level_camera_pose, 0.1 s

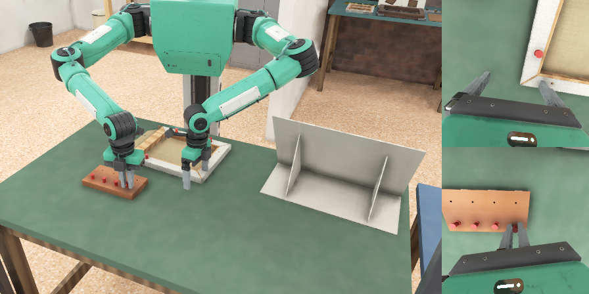R -270 741 939, 0 100 0, 98 0 -18, 12. L -58 747 992, -1 100 -5, 44 5 90, 110. Base. Camera 784, 2 54 84, 100 -3 0
R433685485500600500598500482012 L486687498499600495544505590110 B500500500

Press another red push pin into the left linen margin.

R433676488500600500599500484000 L485688498498600494543507590110
